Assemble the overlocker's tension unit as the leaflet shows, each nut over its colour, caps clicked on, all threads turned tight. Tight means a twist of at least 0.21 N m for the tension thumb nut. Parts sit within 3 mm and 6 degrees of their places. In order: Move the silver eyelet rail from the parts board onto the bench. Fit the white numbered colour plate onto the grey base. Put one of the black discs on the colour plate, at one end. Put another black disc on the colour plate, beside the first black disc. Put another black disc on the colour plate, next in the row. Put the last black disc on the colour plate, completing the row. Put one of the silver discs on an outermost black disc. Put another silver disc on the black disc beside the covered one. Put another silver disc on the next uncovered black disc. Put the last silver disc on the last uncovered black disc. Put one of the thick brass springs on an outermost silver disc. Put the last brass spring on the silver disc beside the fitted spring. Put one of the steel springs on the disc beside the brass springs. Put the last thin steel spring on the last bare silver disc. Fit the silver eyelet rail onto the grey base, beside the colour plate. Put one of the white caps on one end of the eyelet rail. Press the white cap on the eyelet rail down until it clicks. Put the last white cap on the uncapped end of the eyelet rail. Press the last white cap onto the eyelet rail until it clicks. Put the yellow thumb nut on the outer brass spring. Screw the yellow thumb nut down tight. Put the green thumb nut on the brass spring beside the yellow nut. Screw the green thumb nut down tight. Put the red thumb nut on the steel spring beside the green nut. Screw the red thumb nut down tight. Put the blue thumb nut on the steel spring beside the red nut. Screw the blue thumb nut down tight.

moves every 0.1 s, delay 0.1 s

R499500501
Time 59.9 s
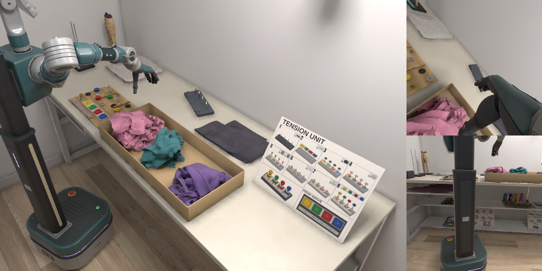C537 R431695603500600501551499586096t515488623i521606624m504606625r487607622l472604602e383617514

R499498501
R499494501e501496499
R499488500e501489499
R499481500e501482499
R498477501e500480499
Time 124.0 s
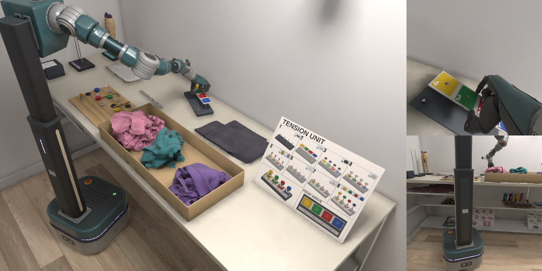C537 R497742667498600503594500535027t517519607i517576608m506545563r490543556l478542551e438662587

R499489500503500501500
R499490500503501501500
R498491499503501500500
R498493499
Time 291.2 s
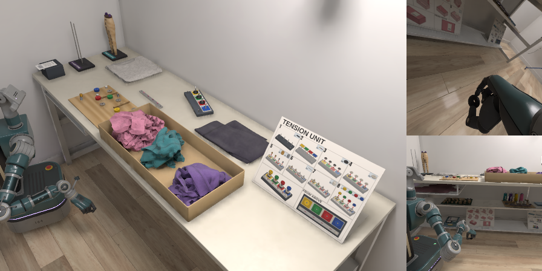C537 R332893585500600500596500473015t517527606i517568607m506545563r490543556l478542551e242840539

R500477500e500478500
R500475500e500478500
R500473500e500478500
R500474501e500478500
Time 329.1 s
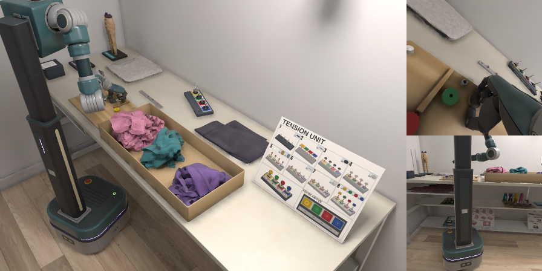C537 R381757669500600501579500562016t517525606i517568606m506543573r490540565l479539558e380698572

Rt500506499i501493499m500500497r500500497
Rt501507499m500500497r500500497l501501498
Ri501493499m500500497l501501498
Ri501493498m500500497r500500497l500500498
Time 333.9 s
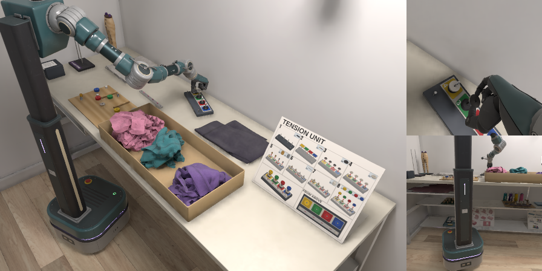C537 R496743671500600500579500561015t517527606i517567607m506545563r490542556l478542551e429675590

R498505500
R499505499
R499504499
hold
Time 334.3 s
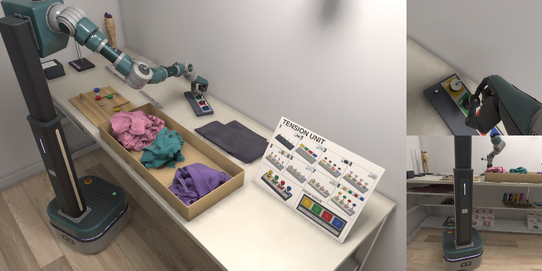C537 R496746671500600500579500561015t517527606i517567607m506545563r490542556l478542551e429676591

R498500500
hold
hold
R499503499
R499507499
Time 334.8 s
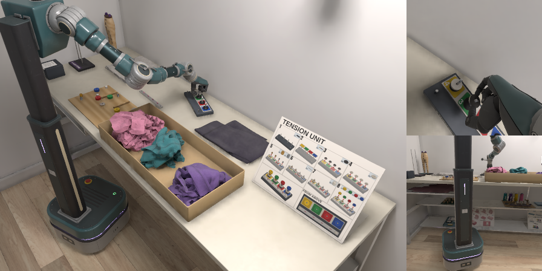C537 R496746671500600500579500561015t517527606i517567607m506545563r490542556l478542551e428676591

R498510500
R498508500t500505498i501494498r500501500
R498505499t500502499i500498499
Rt500499500i500501500r500499500
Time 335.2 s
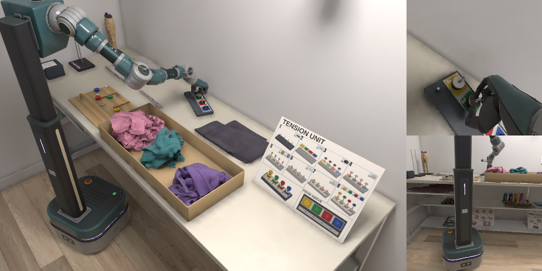C537 R496750671500600500579500561015t517527606i517567607m506545563r490543556l478542551e428677593

Rt500498500i500501500r500499500
Rt500497500i500501500
Rt500497500i500502500
hold
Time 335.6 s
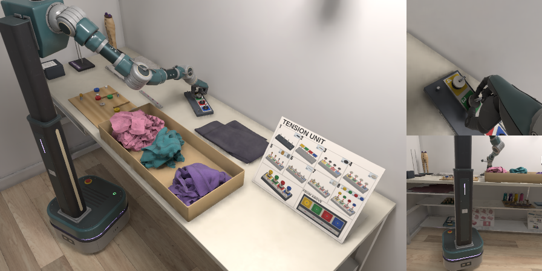C537 R496750671500600500579500561019t517524606i517569608m506545563r490542556l478542551e428677593

Rm500500501r500500501l500500501
Rm500499505r500500503l500499503
R499498500t499500500m500498507r500499503
Rm500498508r500499507l501498505
Ri500501500m500500506l500500503
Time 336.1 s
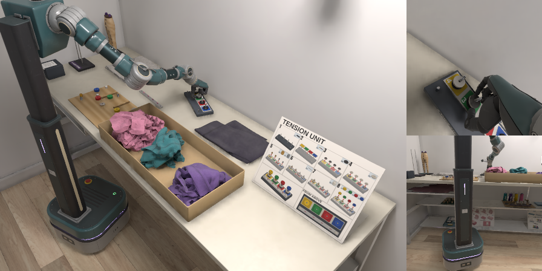C537 R496750671500600500579500561020t517523606i517571608m506544569r490541559l478541554e428677593

R498497499t500498500i500502500m500500504l500500503
R498488500r500500502l500500502
R497478499m500500501r500500502
R492470498
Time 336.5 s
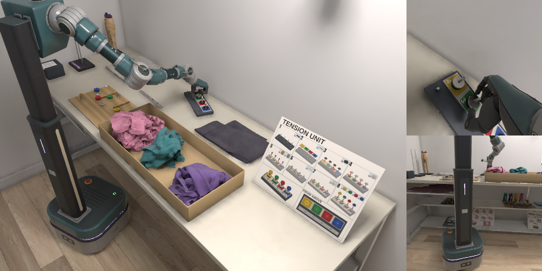C537 R495747671500600500579500561022t517521606i517572608m506543574r490541565l478540558e428676591

R484467495l500500501
R470473491500501500500
R457482487
R447492485500501500500
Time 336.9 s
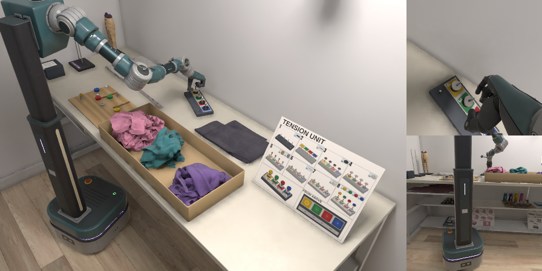C537 R487736669500600500580500560023t517521606i517573608m506543574r490541566l478540559e428673579

R444497484500502500500l501499501
R443500484
R443501484500502501500
R443501483
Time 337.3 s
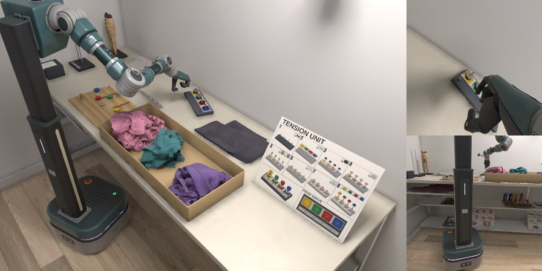C537 R465734662501600501581499559023t517521606i517573608m506543574r490541566l479539560e420674566

R443503483499502501500
R443506483
R444509484500502500500e473507481
R444511484500502500500
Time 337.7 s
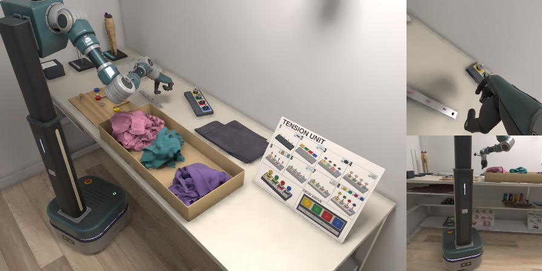C537 R442736655500600500583500556023t517521606i517573608m506543574r490541566l479539560e410677558

R445513484
R445515484499502500500
R447517484
R454521486500502500500
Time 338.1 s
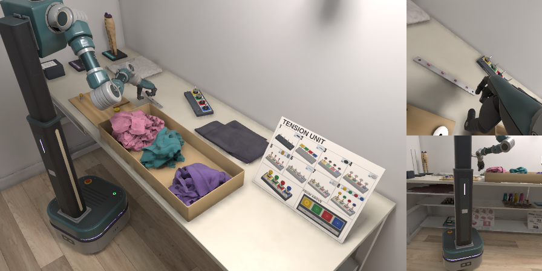C537 R420742649500600500584500554023t517521606i517573608m506543574r490541566l479539560e394681551

R464524490
R478523494e484504498
R490519498
R498511500
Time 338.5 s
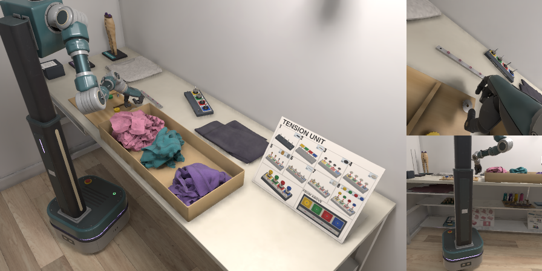C537 R408751645501600500585499553023t517521606i517573608m506543574r490541566l479539560e386683550

hold
hold
R499500500
hold
R499502499
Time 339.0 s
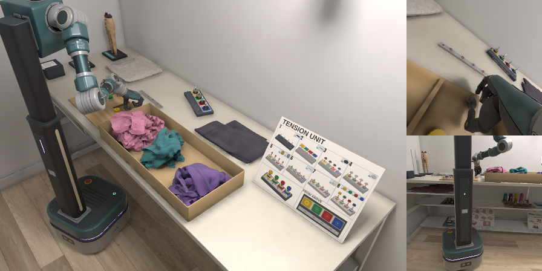C537 R407753645500600500585500553023t517521606i517573608m506543574r490541566l479539560e385684550

R499503499
R499504499
R499505500
R499505500
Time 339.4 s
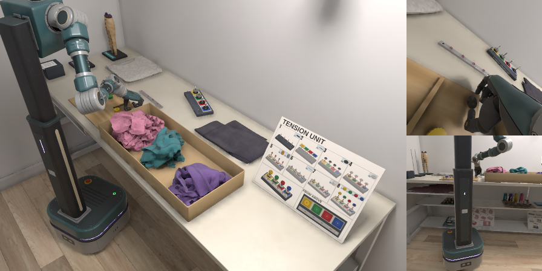C537 R407754644500600500585500553023t517521606i517573608m506543574r490541566l479539560e385684550

R499505501
R499505501
R500506501
R500506500
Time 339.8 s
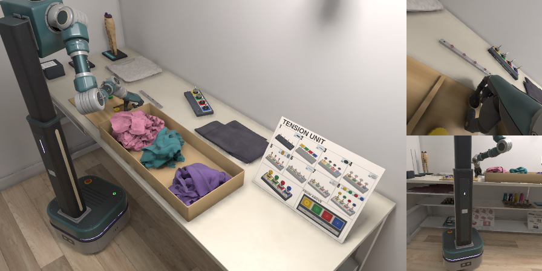C537 R407756644500600500585500553023t517521606i517573608m506543574r490541566l479539560e384684550

R499506500
R499500500i499501501
R499499500i499501501
hold
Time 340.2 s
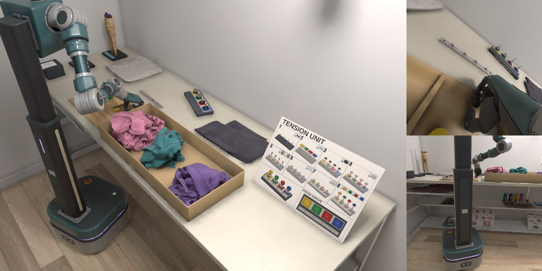C537 R408757644500600500585500553023t517521606i517573607m506543574r490541566l479539560e384685550

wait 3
R499501501t500502500i500498500
R499503500t500505500i500495500
hold
Rt500504500i500496501
Ri500496501
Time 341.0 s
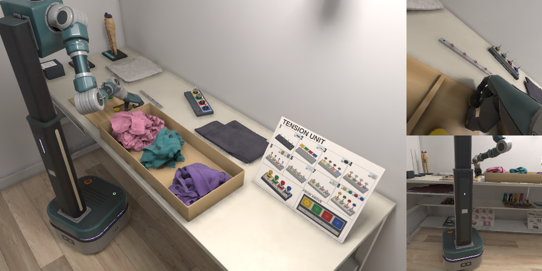C537 R408757644500600501585499553017t517524606i517569607m506543574r490541566l479539560e384685550

Rt500498500i500499500
Rt500501499i500497499m500500499r500500498l500500499
Rt501505498i501495498m500500497r500500497l500500497
R498502500t501506498i501494498l501500497
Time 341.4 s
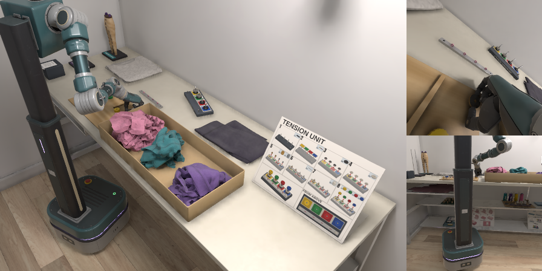C537 R408757644500600501585499553016t517524606i517567607m506544573r490541565l479539559e384685551

Rt501507498i501493498m500500497r500500497
Rm500500497r500500497l501501497
Ri501492499m500500497
Rt500506499m500500497r500500497l500500498
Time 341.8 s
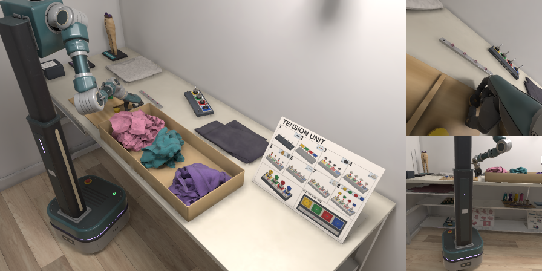C537 R408757644500600501585499553014t517526605i517567606m506544569r490540561l479539555e384685551

Ri501492498m500500497r500500497l500500498
R499500500
R499492500m500500497r500501497l500501498
R501482501
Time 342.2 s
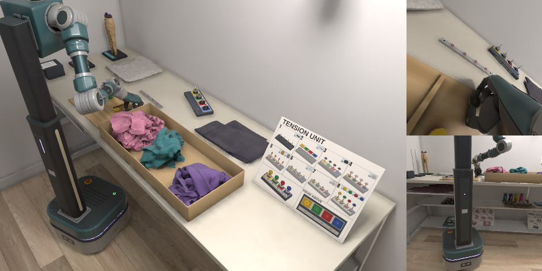C537 R407757644500600500585500553014t517526606i517567607m506544566r491540559l479540553e384684550

R509471502
R519467503m500501498r499501499l500501499
R534471505e532488500
R544477507500500499500e537487504
